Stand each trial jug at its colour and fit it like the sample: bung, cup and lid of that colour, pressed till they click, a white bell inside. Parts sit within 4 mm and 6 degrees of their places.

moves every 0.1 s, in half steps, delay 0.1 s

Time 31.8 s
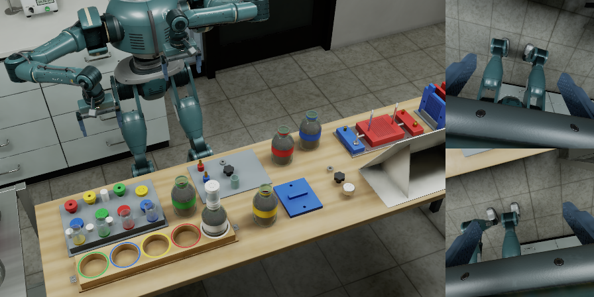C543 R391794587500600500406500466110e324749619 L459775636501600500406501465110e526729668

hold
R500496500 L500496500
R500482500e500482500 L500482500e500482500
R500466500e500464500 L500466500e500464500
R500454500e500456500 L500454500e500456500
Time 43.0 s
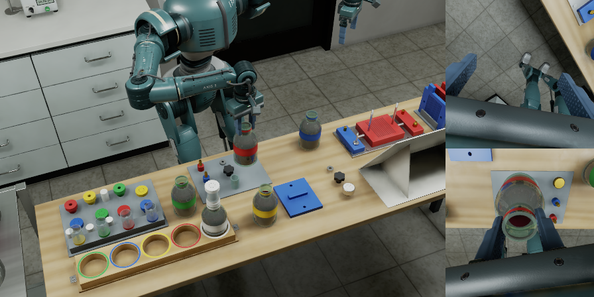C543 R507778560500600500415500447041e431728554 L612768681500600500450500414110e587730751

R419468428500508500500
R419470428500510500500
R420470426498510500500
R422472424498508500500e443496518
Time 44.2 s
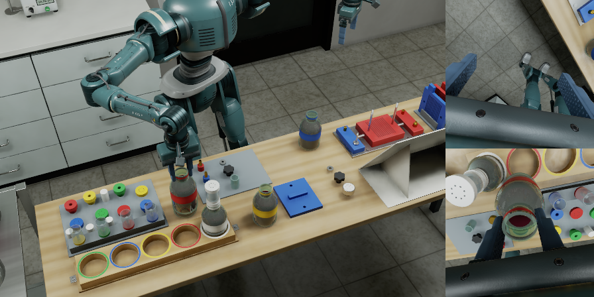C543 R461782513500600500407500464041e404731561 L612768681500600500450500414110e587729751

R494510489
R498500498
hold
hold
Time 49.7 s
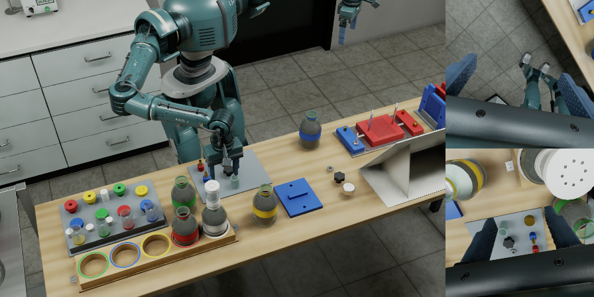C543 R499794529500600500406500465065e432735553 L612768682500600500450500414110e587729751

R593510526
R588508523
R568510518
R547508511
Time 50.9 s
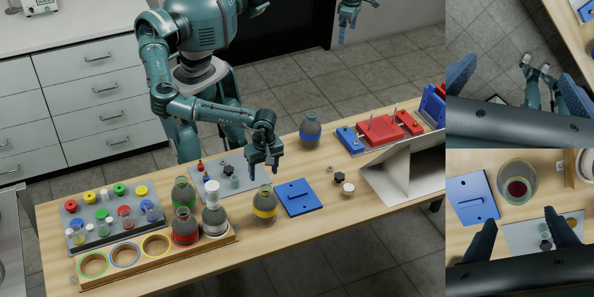C543 R525800530500600500406500465065e456738555 L612768682500600500450500414110e587729751

R505546480
R503542492
R500534498
R500524500
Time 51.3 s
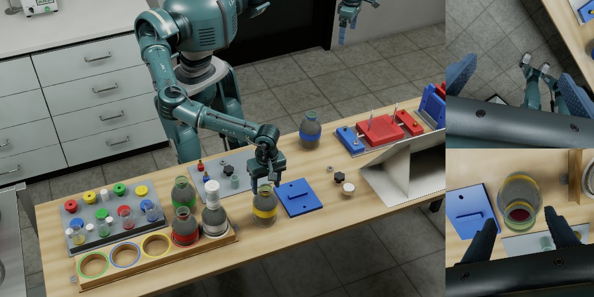C543 R526809526500600500406500465065e459743557 L612768682500600500450500414110e587729751

R500514502
hold
R500500500
hold
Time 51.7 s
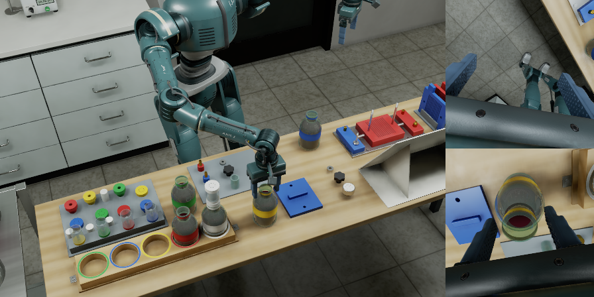C543 R526812526500600500406500465065e459744557 L612768682500600500450500414110e587729751

R500500500500500500468
hold
hold
hold
hold
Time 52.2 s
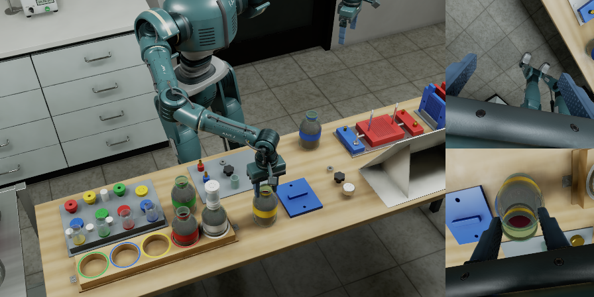C543 R526812526500600500406500465044e459744557 L612768682500600500450500414110e587729751

hold
hold
hold
R500476500e494482497
R496450499e491468493
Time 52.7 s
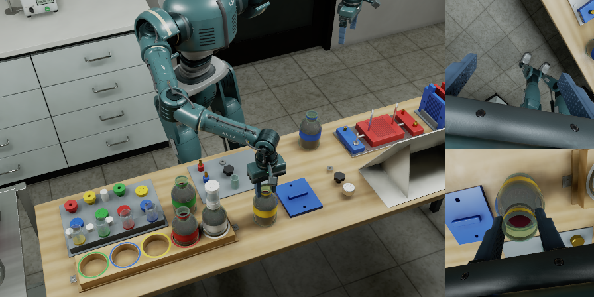C543 R525811526500600500406500465041e459743556 L612768681500600500450500414110e587729751

R485420504500502498500
R466404509500506498500
R444406512498506500500
R427418514498506500500
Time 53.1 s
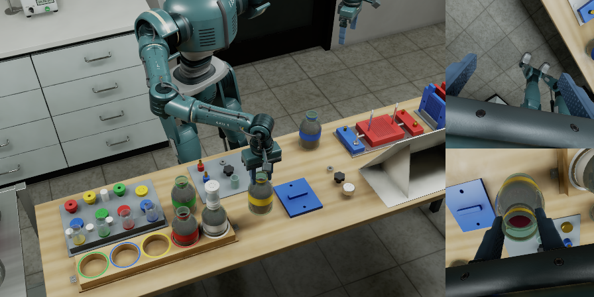C543 R519794528500600500405500468041e449735554 L612768681500600500450500414110e587729751

R415430516500508500500
R411434515500508500500
R407442511500506500500e408478507
R404446506500506500500e409480513
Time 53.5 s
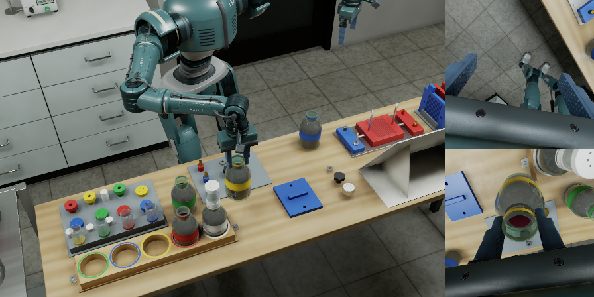C543 R500781531500600500404500473041e429730554 L612767681500600500450500414110e587729751

R401452502500508500500e408488519
R399458498500508500500e409492525
R398464489500506500500
R395472483500506500500
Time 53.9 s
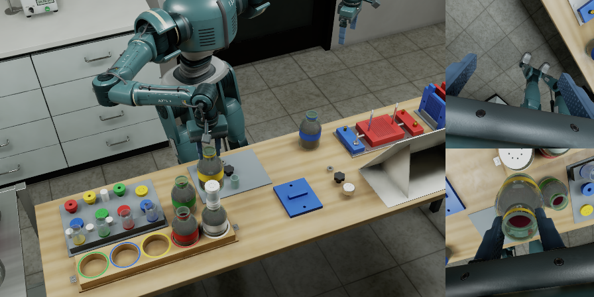C543 R478772530500600500403500478041e409728559 L612768681500600500450500414110e587729751

R399480473500506500500
R400490465500506500500
R406504454500506500500
R413518445500508500500
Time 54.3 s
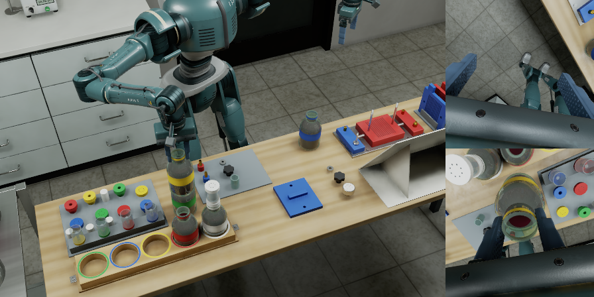C543 R456771523500600500402500482041e396730566 L612767681500600500450500414110e587729751

R424528437500508500500
R433534434500506500500
R446536438500506500500
R460536444
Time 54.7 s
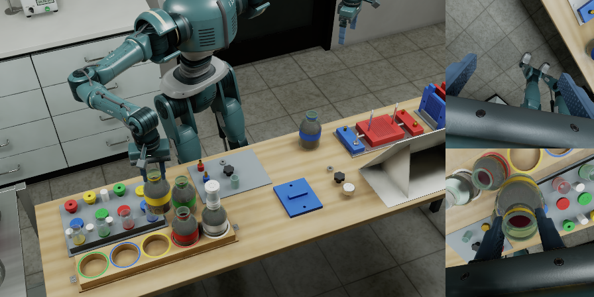C543 R442778511501600500401501487041e393731567 L612768681500600500450500414110e587729751

R474528456500502502500
R484518471500502502500
R494506487
hold
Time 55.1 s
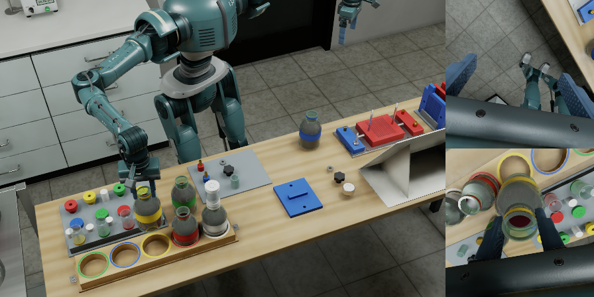C543 R436785502500600500401500489041e396732565 L612768681500600500450500414110e587729751

R502494500
hold
R502496498
R506510489e511496494
R509526477e522500485
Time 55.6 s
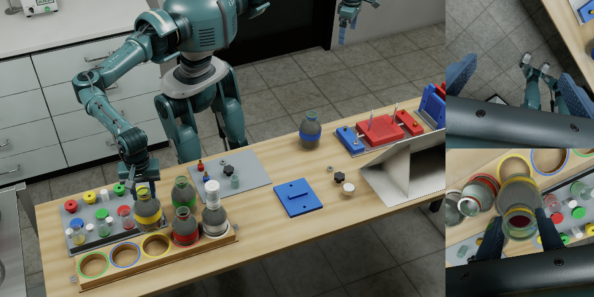C543 R436785501500600500401500489041e398732565 L612767681500600500450500414110e587729751

R512542471e529506482
R512552473e533512483
R509546483e524510487
R503536494e513508494
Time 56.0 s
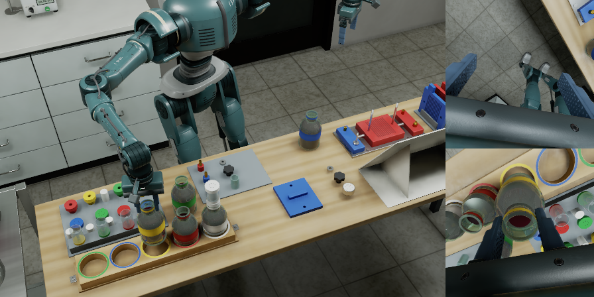C543 R438794496500600500401500489041e403733562 L612768681500600500450500414110e587729751

R500526498e507504497
R500520500
R502516500
R502514502
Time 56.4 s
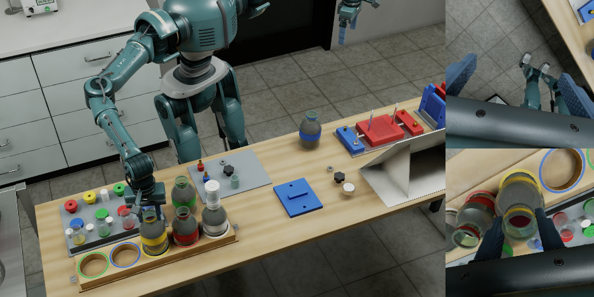C543 R439803495500600500401500489041e405735560 L612768681500600500450500414110e587729751

R500506502
R500498502
hold
hold
hold
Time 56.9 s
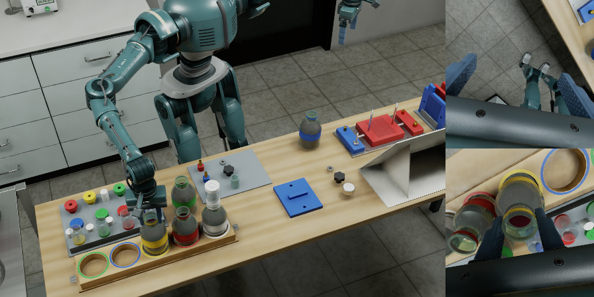C543 R439805495500600500401500489041e405736560 L612768681500600500450500414110e587729751

hold
hold
R500492502
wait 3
R502510500
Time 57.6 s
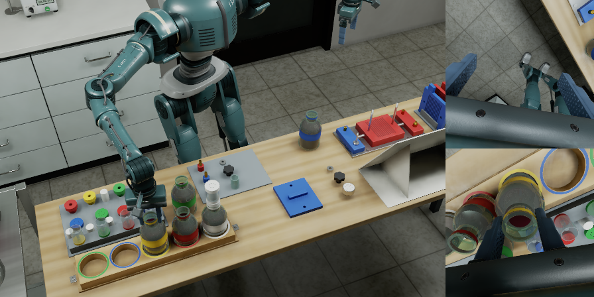C543 R439805495500600500401500489041e405736561 L612768681500600500450500414110e587729751

R502526500
R500526502
R500520502500502498513
R500510502
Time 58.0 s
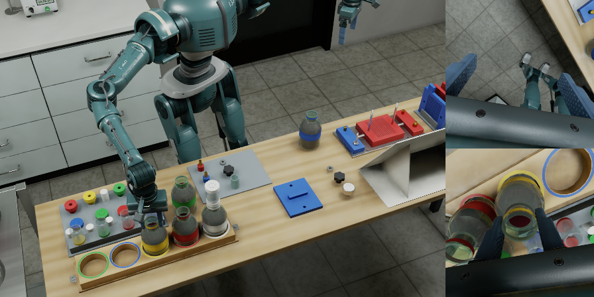C543 R439810495500600500401500489041e406737560 L612768681500600500450500414110e587729751

R500506502500500500500
hold
hold
hold
R500474500500500500505
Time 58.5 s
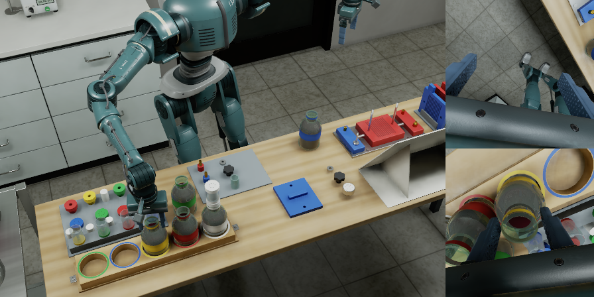C543 R439811495500600500401500489054e406738560 L612768682500600500450500414110e587729751

R504450503500500500510
R517448521
R538460542
R558466561
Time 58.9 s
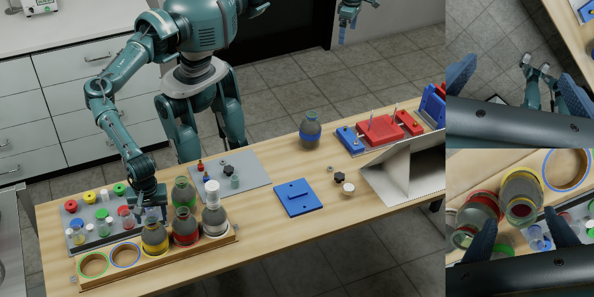C543 R442802498501600500401501489064e403735562 L612768682500600500450500414110e587729751

R570470575
R573474579
R575478580
R577482580e513492492
